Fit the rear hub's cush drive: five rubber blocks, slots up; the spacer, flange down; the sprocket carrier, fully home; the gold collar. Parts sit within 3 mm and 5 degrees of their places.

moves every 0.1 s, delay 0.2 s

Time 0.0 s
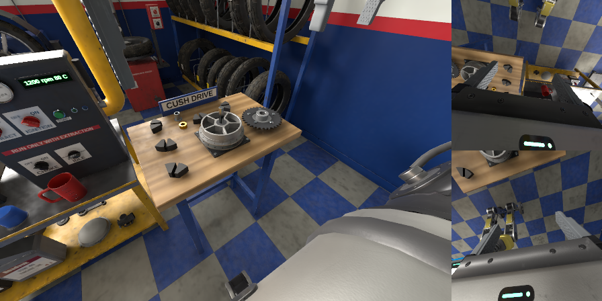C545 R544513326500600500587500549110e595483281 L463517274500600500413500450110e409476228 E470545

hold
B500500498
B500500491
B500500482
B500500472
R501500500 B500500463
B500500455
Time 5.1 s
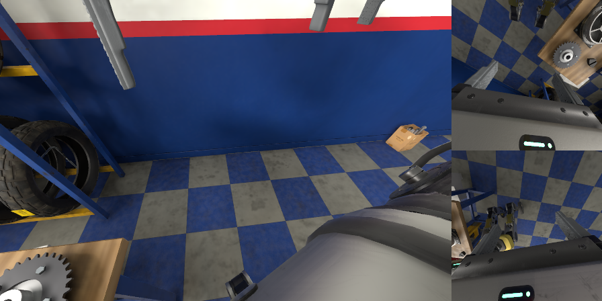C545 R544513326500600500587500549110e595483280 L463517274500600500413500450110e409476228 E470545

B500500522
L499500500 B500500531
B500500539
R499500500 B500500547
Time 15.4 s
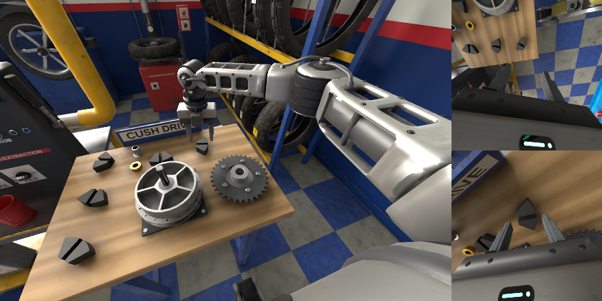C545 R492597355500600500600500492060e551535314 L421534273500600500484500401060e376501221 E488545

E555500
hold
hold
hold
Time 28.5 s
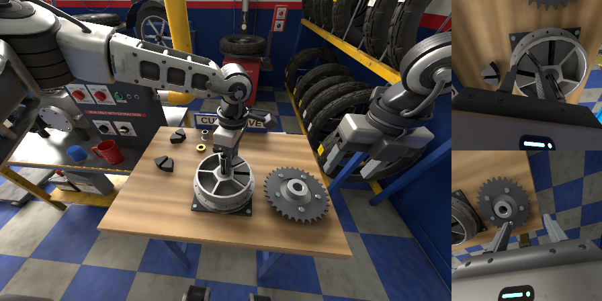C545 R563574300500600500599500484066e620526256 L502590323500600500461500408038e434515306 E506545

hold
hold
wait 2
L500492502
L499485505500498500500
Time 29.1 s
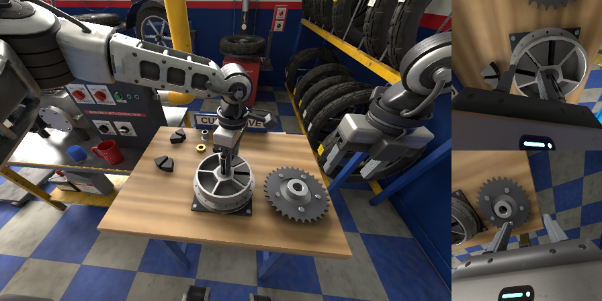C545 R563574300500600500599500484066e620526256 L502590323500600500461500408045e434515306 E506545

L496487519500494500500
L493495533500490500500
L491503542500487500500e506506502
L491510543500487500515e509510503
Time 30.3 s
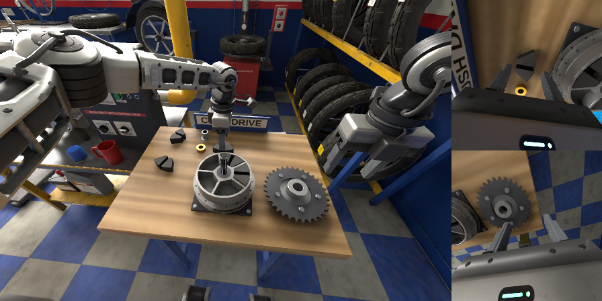C545 R563574300500600500599500484066e620526256 L496597350500600500489500401060e441524308 E506545

L500501500
L500506501
L500512501
L500515500
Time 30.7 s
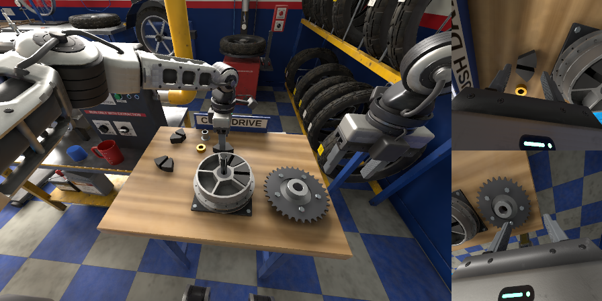C545 R563574300500600500599500484066e620526256 L496598350500600500489500401060e441524308 E506545

L500513500
L500508500
L500503500
hold
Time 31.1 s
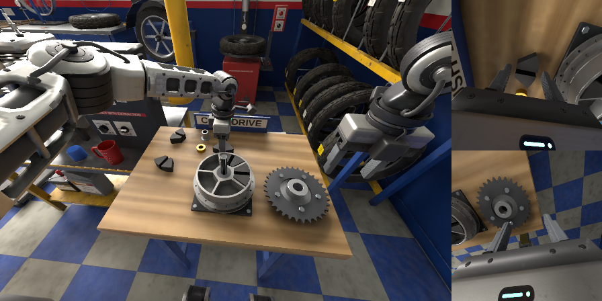C545 R563574300500600500599500484066e620526256 L496603350500600500489500401060e442527308 E506545

L500499500500500499468
hold
L500500500
hold
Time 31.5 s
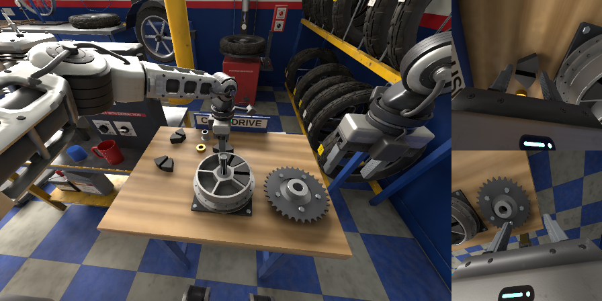C545 R563574300500600500599500484066e620526256 L496603350500600500489500401040e441527308 E506545

hold
hold
L498491499
L496480496500502500500
L489470490500508500500
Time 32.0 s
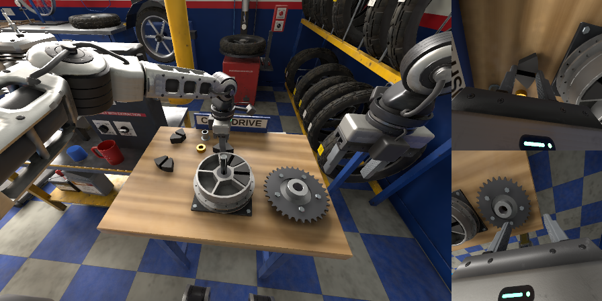C545 R563574300500600500599500484066e620526255 L496602350500600500489500401038e441526308 E506545

L483464482500513500500
L480461477500515500500
L480462473500517500500
L481473465499522501500
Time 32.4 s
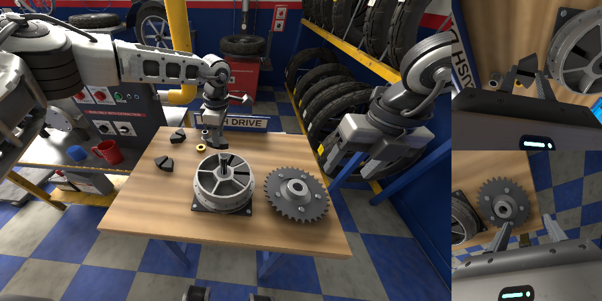C545 R563574300500600500599500484066e620526256 L490587343501600501473501404038e430517305 E506545

L483485457499527501500
L489495452499529500500e475491489
L496498450499529500500e483493491
L505501451499527500500e494496496
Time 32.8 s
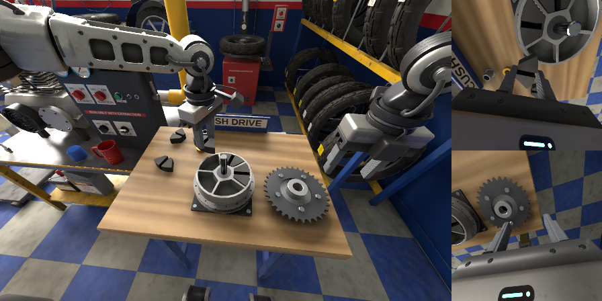C545 R563574300500600500599500484066e620526256 L483580326500600500440500420038e417511300 E506545

L510504455499524500500e501498500
L510507467499517500500
L508509480499511500500
L504507491
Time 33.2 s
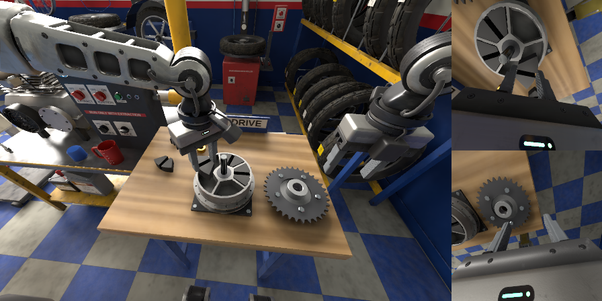C545 R563574300500600500599500484066e620526256 L486581308500600500417500445038e416510299 E506545

hold
L500500499500500500500
hold
L500500500
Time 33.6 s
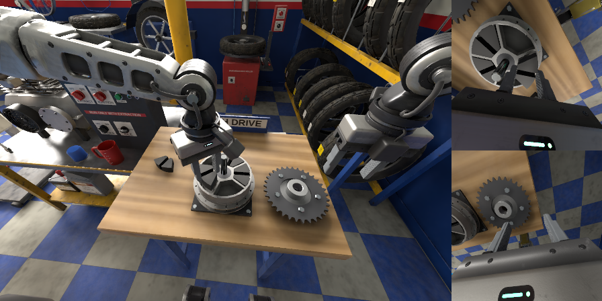C545 R563574300500600500599500484066e620526256 L487583306500600499414500449038e417511300 E506545

L500502501
L499505500
L500506500
L500506500
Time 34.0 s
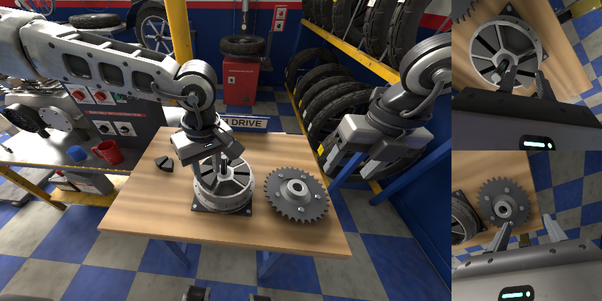C545 R563574300500600500599500484066e620526256 L487584306500600499414500449038e417511300 E506545

L500505500
L500505500
L500506500
L500506500
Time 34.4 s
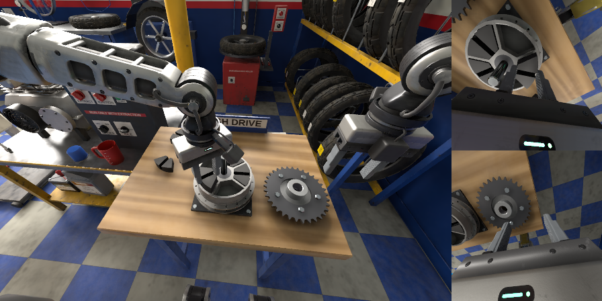C545 R563574300500600500599500484066e620526256 L487586306500600499414500449038e417513301 E506545

L500506500
L500506500
L500505500
L500503500
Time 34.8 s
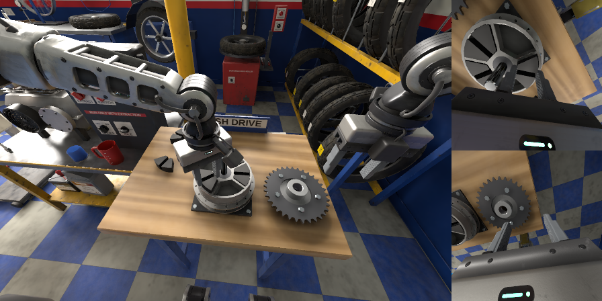C545 R563574300500600500599500484066e620526256 L487589306500600499414500449038e418514301 E506545

hold
hold
L500500500500501500510
L500500500500501500507
hold
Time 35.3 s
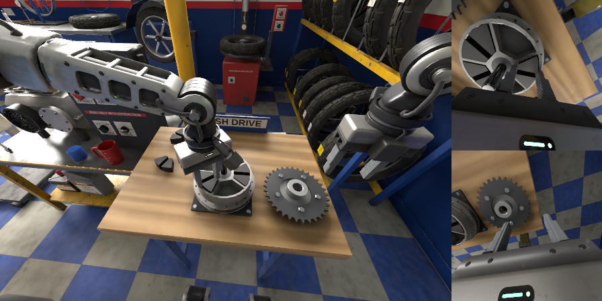C545 R563574300500600500599500484066e620526256 L487590306500600499414500449038e418514301 E506545

hold
hold
hold
L498491501500499500500
L494483504500497500500
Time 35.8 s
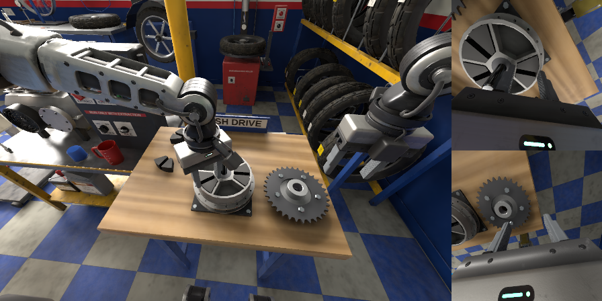C545 R563574300500600500599500484066e620526256 L487590306500600499414500449045e418514301 E506545

L480486514500491500500
L467495524500486500515
L459502528500483500500e469503484
L457507529500482500500e472504484
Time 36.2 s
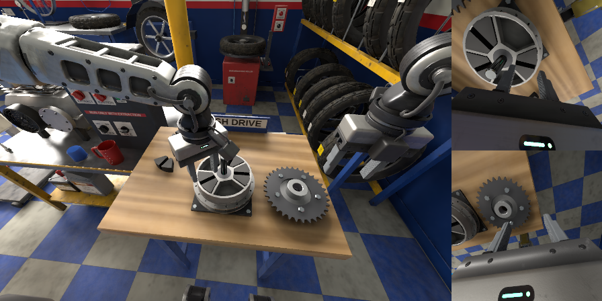C545 R563574300500600500599500484066e620526256 L481585310500600500419500442045e410513298 E506545

L458512529500483501500
L459517529501483501500
L461519527501483501500
L464518525500485500500
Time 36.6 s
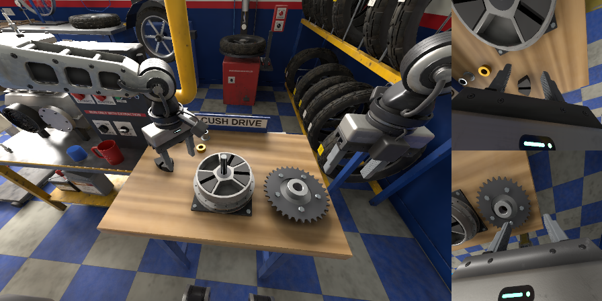C545 R563574300500600500599500484066e620526256 L463588322500600499436500423060e399516291 E506545

L473516519500489500500
L482513512500493500500
L491507505
L498502502501499500500
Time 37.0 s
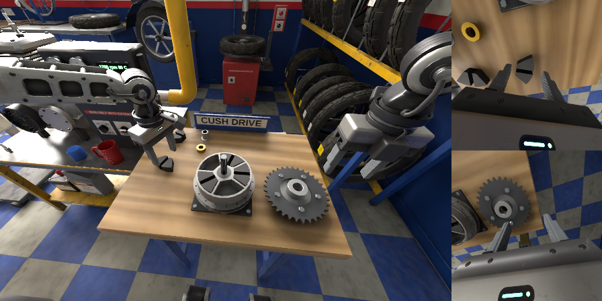C545 R564574300500600500599500484066e620526255 L449596331500600499453500412060e395521289 E506545

hold
hold
hold
hold
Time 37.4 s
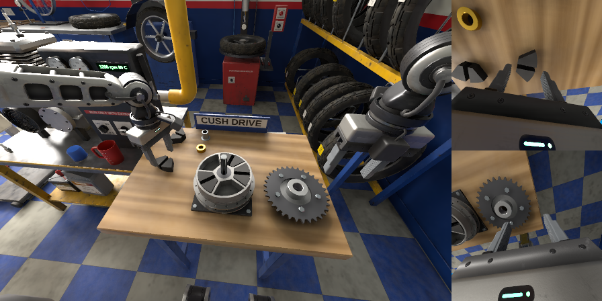C545 R563574300500600500599500484066e620526256 L448597332500600500454500411060e394521289 E506545

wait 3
L501506500
L501512500
L500515500
L499513500
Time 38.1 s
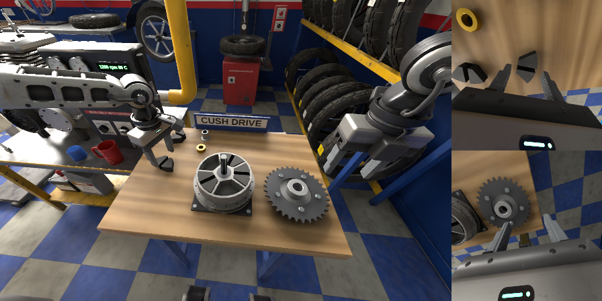C545 R563574300500600500599500484066e620526256 L448599332500600500454500411060e395522289 E506545

L500508500
hold
hold
L499499500500500501468
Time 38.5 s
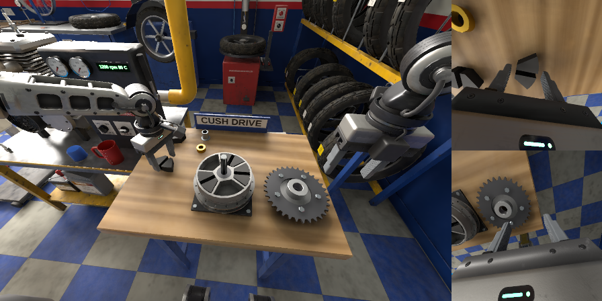C545 R563574300500600500599500484066e620526256 L448603332500600500454500411060e395524290 E506545

hold
L500500500
hold
hold
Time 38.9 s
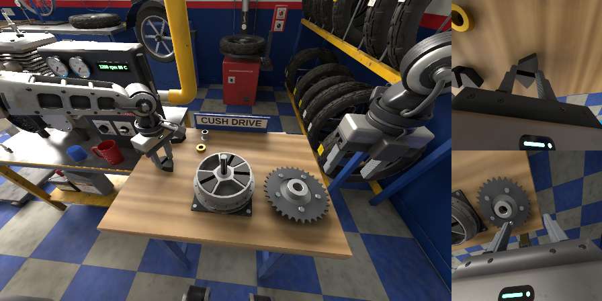C545 R563574300500600500599500484066e620526256 L448603332499600500454500411038e395524290 E506545

hold
L502491498500499500500
L504481493500497500500e499489497
L511474482500493500500
L518472471500490500500
L524471467500488500500
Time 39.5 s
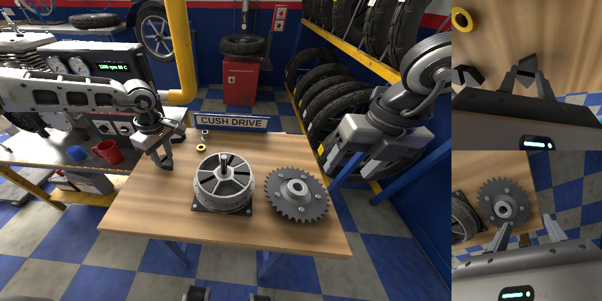C545 R563574300500600500599500484066e620526256 L449598330499600500457500410038e395520289 E506545

L528470467499487500500
L531471469499486500500
L533473471500485500500e518479507
L538481473500484500500e526479512
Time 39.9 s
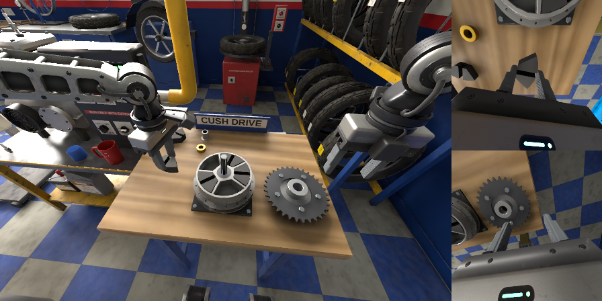C545 R563574300500600500599500484066e620526256 L460585316499600500474500403038e397513289 E506545

L543489475500484500500e534483517
L547494479499484500500e541486519
L549497483499483500500e546488518
L549501488500484499500e548493516
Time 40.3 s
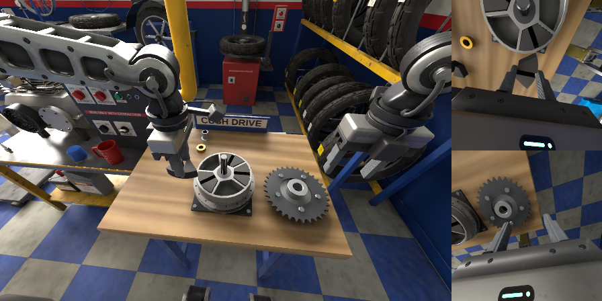C545 R563574300500600500599500484066e620526256 L477578305499600500497500400038e411506295 E506545

L545507492501486499500e545497513
L532512496500490500500
L517514499500494500500
L507510500
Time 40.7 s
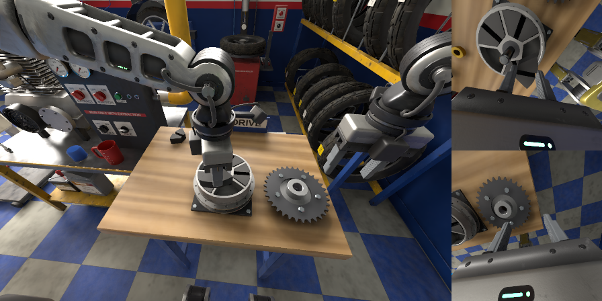C545 R563574300500600500599500484066e620526256 L497579300499600500519500402038e430504301 E506545

hold
hold
hold
hold
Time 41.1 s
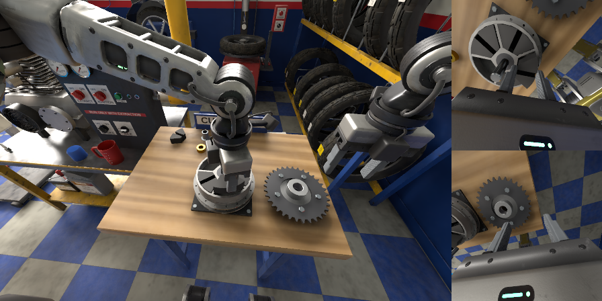C545 R563574300500600500599500484066e620526256 L500583300499600500522500402038e432505302 E506545

hold
L499500500
hold
L499500500
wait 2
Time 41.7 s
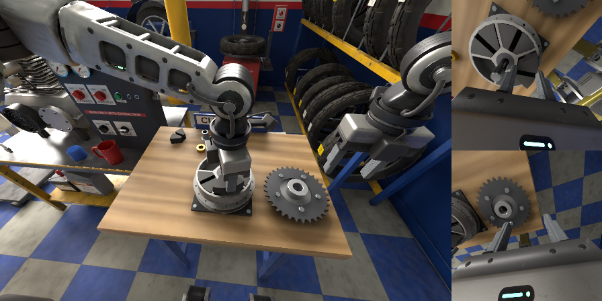C545 R563574300500600500599500484066e620526256 L499583300499600500522500402038e432505302 E506545

hold
L500502501
L501504501
L501506500
L500506500
L500506500
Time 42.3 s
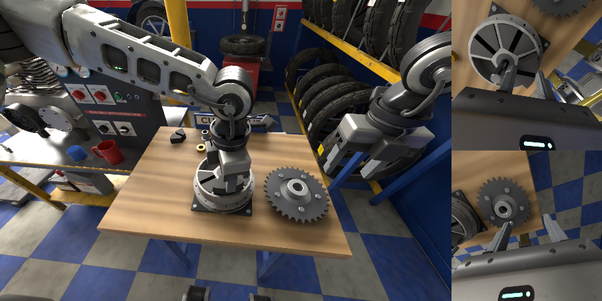C545 R563574300500600500599500484066e620526256 L500584301499600500522500402038e432506302 E506545

L499506500
L499506500
L499506500
L499506500500501500500
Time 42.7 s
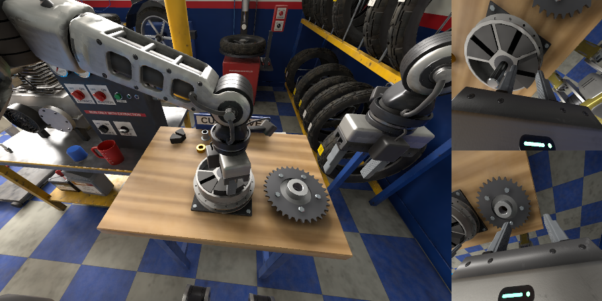C545 R563574300500600500599500484066e620526256 L500587301499600500522500402038e432507303 E506545

L499506501
L499505501
hold
hold
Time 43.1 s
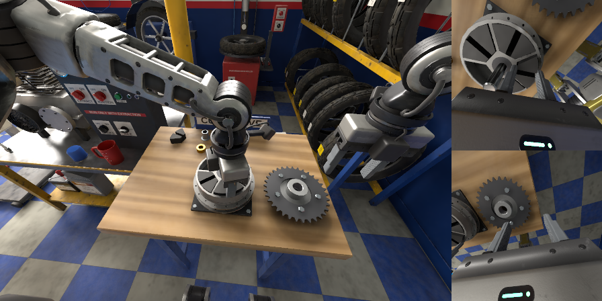C545 R563574300500600500599500484066e620526256 L500589301500600499521499402038e432508304 E506545

L499501500500500500510
L499501500500500500507
L500500500
hold
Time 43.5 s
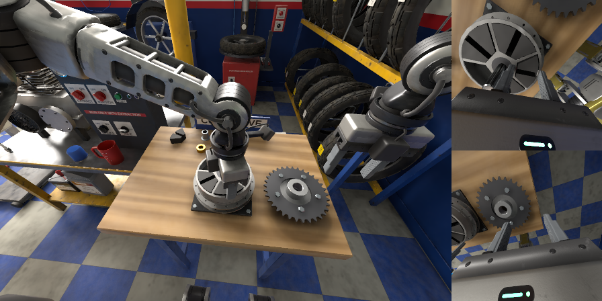C545 R563574300500600500599500484066e620526256 L499590301500600499522499402047e432509304 E506545

hold
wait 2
L500488500
L500475501
L499460503501499500500
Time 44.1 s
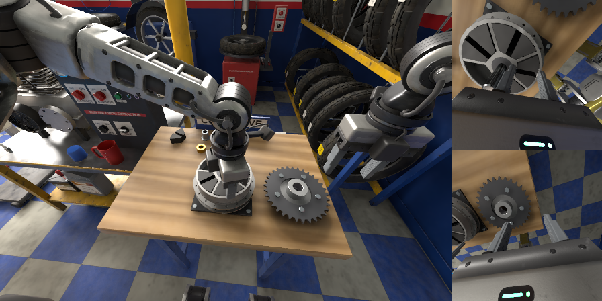C545 R563574300500600500599500484066e620526256 L499589300500600499521499402045e432508303 E506545

L496453506500498500515
L487458518500493500500e482482488
L477469534501488500500
L470484542500485500500
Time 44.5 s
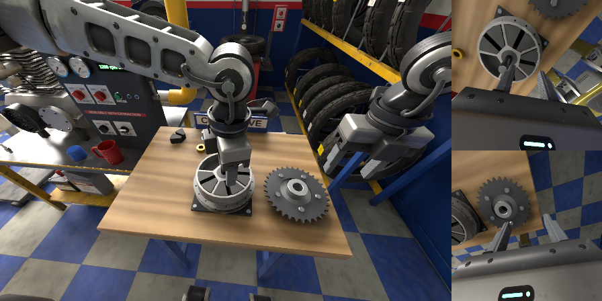C545 R563574300500600500599500484066e620526256 L498573302500600499523499403060e427500299 E506545

L468498544500483501500
L468510544500483501500
L469518544500484500500
L470524543500484500500
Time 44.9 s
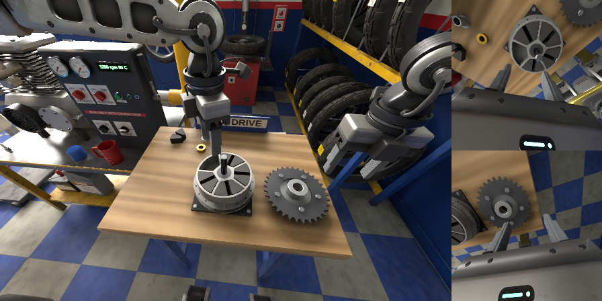C545 R563574300500600500599500484066e620526256 L486567320500600500545500411060e418503297 E506545

L471526542501484500500
L471527541501485500500
L471526541501485500500e500515505
L471526541501484501500e504515506
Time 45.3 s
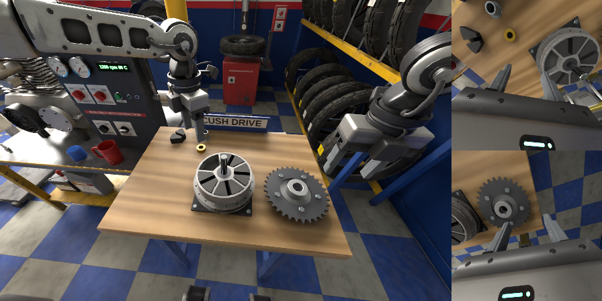C545 R563574300500600500599500484066e620526256 L473577338500600499565499424060e414510299 E506545

L472526541501484501500e507518508
L472526541500485500500e510521509
L473525539500486500500
L480522529501489500500
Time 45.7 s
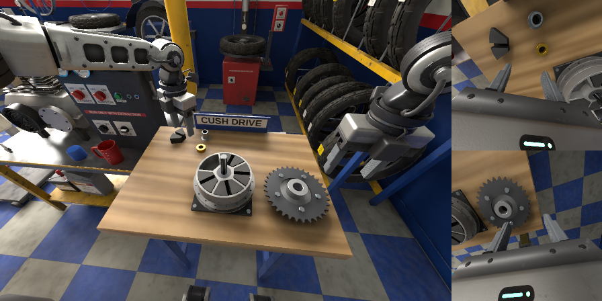C545 R563574300500600500599500484066e620526256 L460588356500600499581500441060e417518302 E506545

L488517519501493500500
L495509509
hold
hold
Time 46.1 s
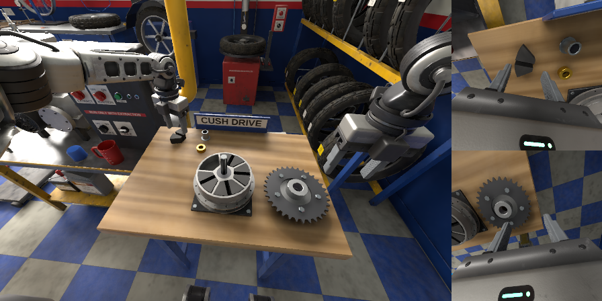C545 R563574300500600500599500484066e620526256 L452597367500600499588500453060e421525304 E506545

hold
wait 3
L501500500
hold
hold
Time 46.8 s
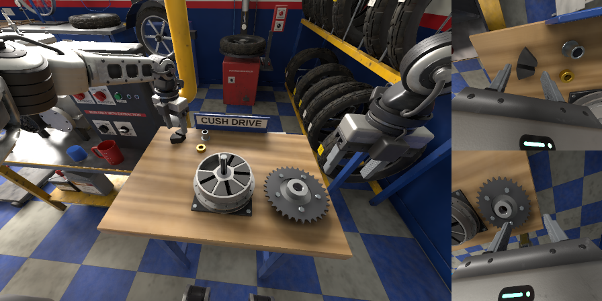C545 R563574300500600500599500484066e620526256 L452597367500600500588500453060e421525304 E506545

hold
L500506501
L499512501500499500500
L499515501
L500513500
L500508500
